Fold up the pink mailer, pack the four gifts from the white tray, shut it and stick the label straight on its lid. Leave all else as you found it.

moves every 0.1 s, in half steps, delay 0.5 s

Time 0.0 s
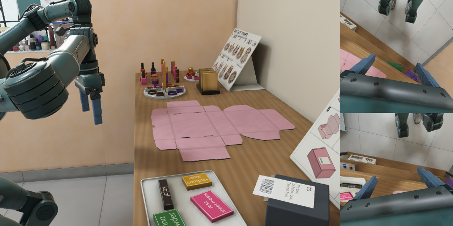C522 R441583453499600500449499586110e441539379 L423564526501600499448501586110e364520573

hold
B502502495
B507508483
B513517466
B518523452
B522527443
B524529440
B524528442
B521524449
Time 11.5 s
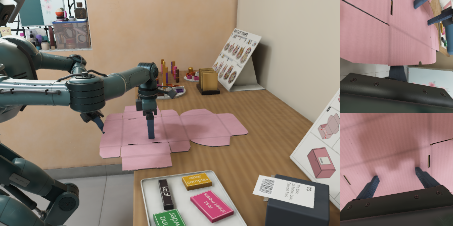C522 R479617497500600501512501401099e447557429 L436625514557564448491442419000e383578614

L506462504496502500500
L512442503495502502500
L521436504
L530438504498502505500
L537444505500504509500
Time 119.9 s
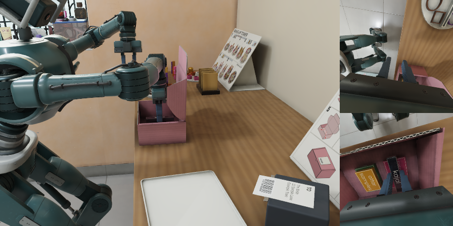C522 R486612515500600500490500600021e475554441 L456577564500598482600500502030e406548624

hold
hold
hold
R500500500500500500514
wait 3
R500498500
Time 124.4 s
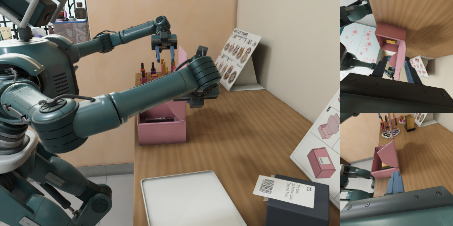C522 R514571454491551586599500511000e450557380 L497565561508555417600500510046e421554619

L505524434
L505522438500500500486
L502514460
L500506485499500498480
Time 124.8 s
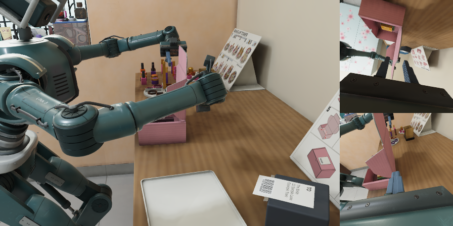C522 R517576467491542590599500510000e455562385 L505567547509542410599500510035e429559614

L499500498
L497500499500500500500
hold
L498500501
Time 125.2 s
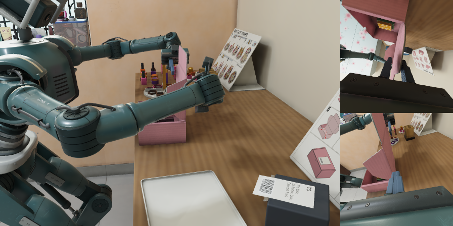C522 R516577468491542590599500510000e455563385 L507572532509542410599500510020e433560611

hold
hold
hold
hold
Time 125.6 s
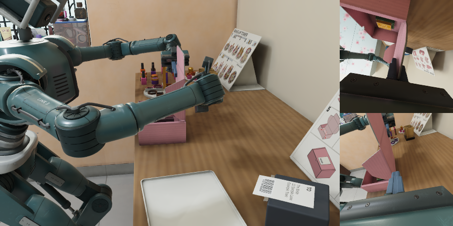C522 R516577468491542590599500510000e455562385 L506573530509542410599500510003e434561611

L498500501
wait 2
R478502501
R459504505500500500519
R461502506
R475500507500500500528
R483500512
R487500515500498500524
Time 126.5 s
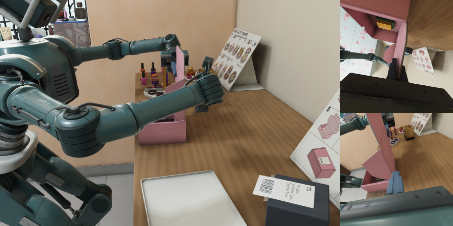C522 R516577468491542590599500510000e455562385 L506573530509542410599500510003e433561611

R491500519
R495500522500500500518
R494500531e508494507
R495500537e512494512
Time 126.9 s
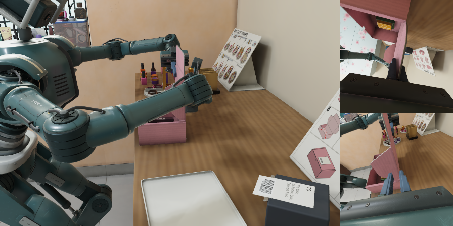C522 R509578470491542590600500510022e451563381 L506573530509542410599500510003e433561611

R496500546500500500496e516496517
R497502552500500500482
R502500548
R506500539500500500481
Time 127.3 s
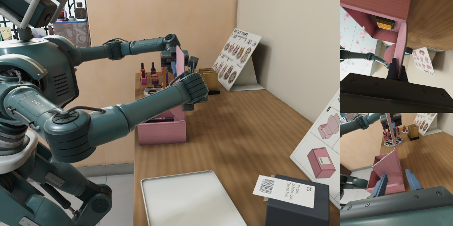C522 R507578474491542590599500510055e452563381 L506573530509542410599500510003e433561611

R506500528
R507500521500502500482
R508500514
R505500511502500499482
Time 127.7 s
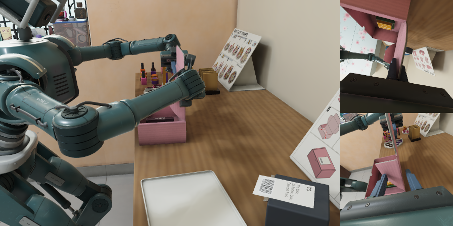C522 R506578483491543590599500511046e455562385 L506573530509542410599500510003e433561611

hold
R499498503500500500500
hold
R499498503
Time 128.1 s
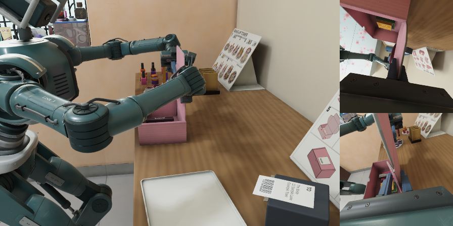C522 R507578490491543590599500510018e459562389 L506573530509542410599500510003e433561611

hold
hold
L499500498500500500519
hold
